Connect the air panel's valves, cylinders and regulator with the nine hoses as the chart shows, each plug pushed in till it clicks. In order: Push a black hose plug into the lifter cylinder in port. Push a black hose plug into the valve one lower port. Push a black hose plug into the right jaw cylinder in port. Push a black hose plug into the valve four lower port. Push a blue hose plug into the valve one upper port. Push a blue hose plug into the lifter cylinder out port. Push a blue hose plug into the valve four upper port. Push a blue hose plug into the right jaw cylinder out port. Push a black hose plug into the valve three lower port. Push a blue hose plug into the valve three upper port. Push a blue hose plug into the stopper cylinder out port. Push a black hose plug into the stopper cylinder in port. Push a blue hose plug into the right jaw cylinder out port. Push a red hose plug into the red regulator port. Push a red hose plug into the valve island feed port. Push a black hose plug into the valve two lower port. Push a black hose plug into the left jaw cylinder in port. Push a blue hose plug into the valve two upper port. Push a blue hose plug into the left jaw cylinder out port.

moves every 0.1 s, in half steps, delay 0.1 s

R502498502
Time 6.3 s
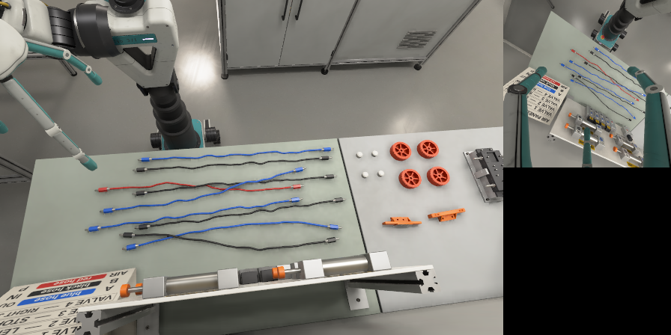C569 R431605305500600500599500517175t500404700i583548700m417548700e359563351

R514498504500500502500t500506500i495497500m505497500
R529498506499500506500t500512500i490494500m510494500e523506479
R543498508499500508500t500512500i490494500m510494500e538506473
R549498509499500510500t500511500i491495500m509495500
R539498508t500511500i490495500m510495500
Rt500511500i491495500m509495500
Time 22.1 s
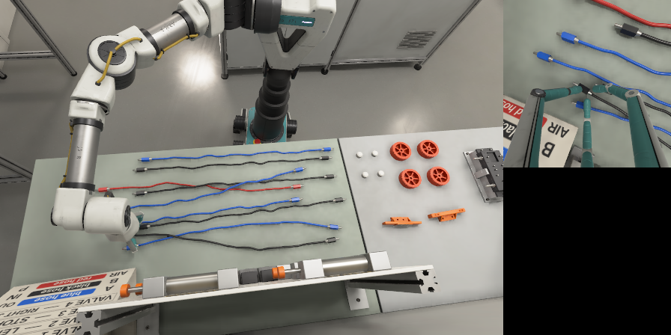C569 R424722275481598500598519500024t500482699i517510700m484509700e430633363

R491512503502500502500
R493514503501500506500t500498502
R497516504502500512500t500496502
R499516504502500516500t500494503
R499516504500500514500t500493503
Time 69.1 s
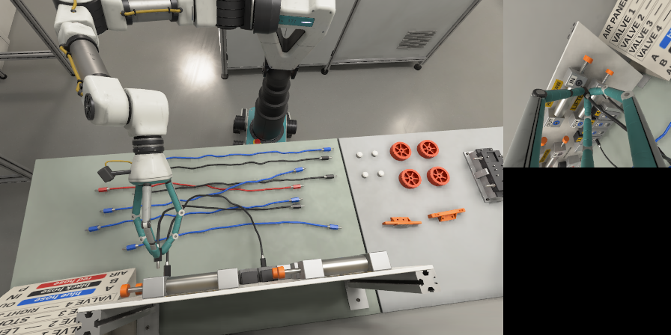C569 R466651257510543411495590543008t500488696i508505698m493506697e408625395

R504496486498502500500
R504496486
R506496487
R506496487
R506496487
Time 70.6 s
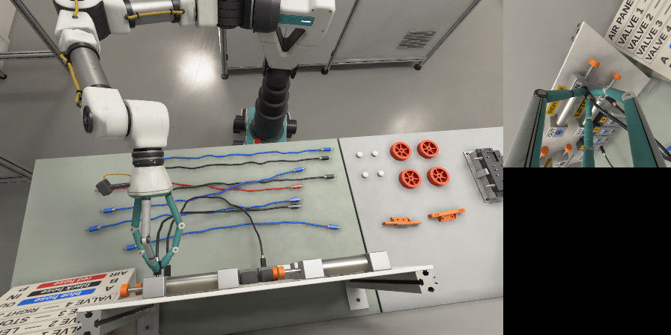C569 R466650250510543410496590543008t500490696i508508698m493509697e412624389

hold
hold
hold
R503500492
R502502498
R503502507
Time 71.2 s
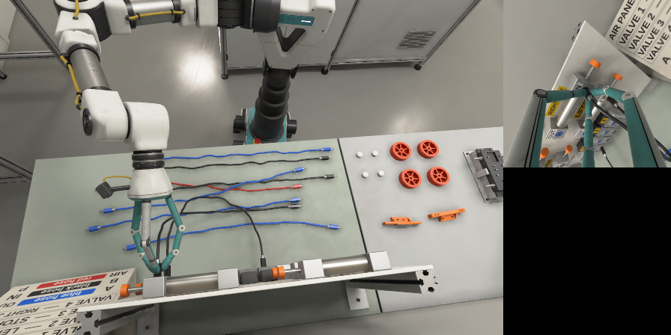C569 R467650250510543410496590543008t500492694i508507698m493508698e412624389

R502500510
R502500510
Rt500529487i454474471m543474473
hold
hold
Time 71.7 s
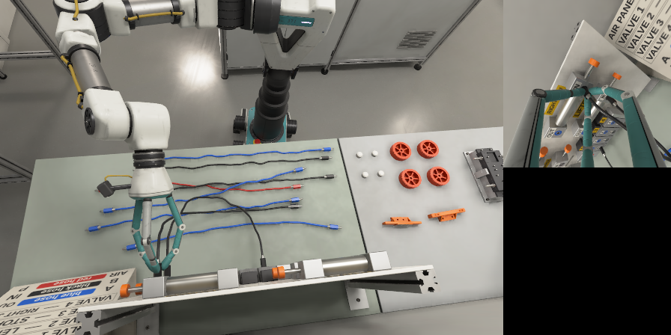C569 R467651250510543410496590542008t500489695i509505698m493506698e411624390

Rt500523490i464481480m533480481
Rt500508497i487493495m512493495
Rt500499500i501500500m500500501
Rt500499500i501501500m499501500
Rt500499500i501501500m499501500
Rt500499500i501501500m499501499
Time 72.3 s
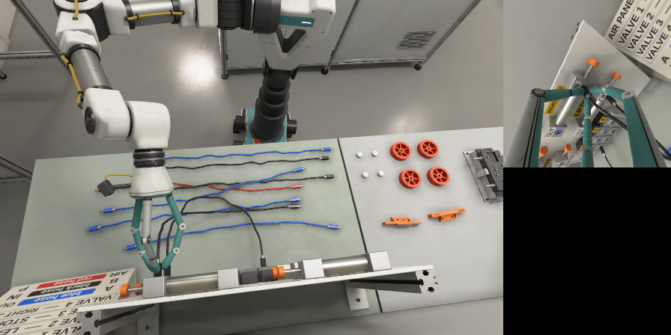C569 R467651251510543410496590542013t500486696i511506699m490507699e410625390

Rt500494501i505503500m494503500
Rt500490502i508505500m491504500
Rt500491503m492503501
Rt500496502i504503500
R503496507t500500501
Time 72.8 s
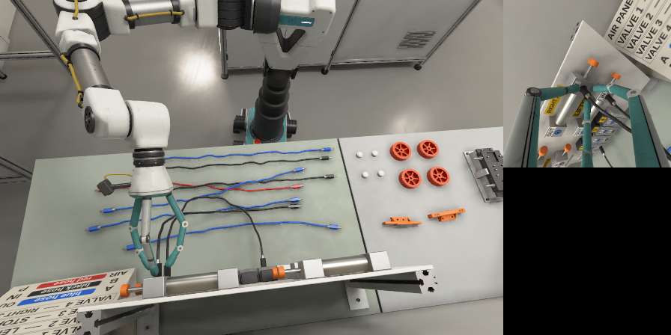C569 R466651251510543410496590542033t500475699i519511699m481511699e410625391

R500490524e491498519
R497482546m499501500
R497462574502498500500
R504446594504492501500
R530456599510482503500
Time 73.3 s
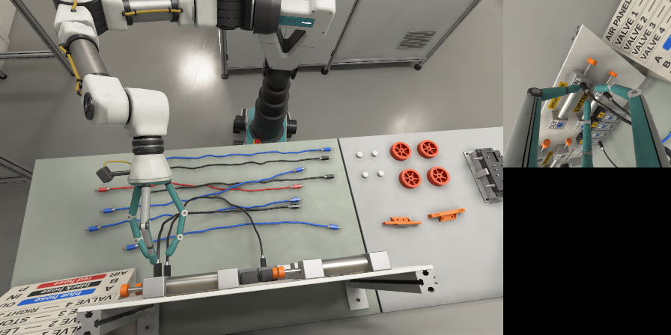C569 R466647260510543410495590543034t500476699i520512699m480512699e407625398

R557478595515470508500
R578506584519462511500
R588522574521458511500e497504508
R591532568523456509500e500500500
R594536564523456509500
